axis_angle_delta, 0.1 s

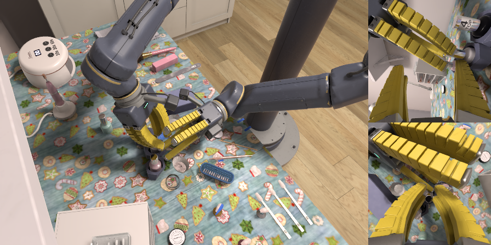R 742 -75 74, -10 37 -92, 97 25 -1, 16. L 759 -42 98, 97 -22 2, -4 -26 -97, 105. Camera 976 173 646, -45 -33 -83, -61 79 2

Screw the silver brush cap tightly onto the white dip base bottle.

right position: 0.7 0.0 -0.2; rotation: 0.02 0.00 -1.00 23.0; gripper: 1.0
left position: -0.2 -0.1 -0.9; rotation: 0.94 0.35 -0.04 1.3; gripper: 10.8
